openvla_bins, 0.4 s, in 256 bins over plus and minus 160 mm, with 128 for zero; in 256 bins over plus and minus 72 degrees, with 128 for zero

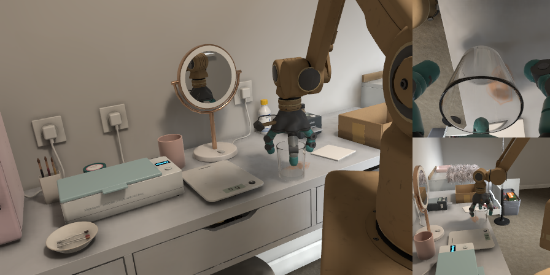R 236 37 955, 11 95 31, 13 -32 94, 101, tips 0 -60 120, 53 31 120, -52 30 120. Camera 425, -10 -95 -30

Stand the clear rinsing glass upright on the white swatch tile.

128 128 128 128 128 128 168 128 132 128 125 127 128 131 126 128
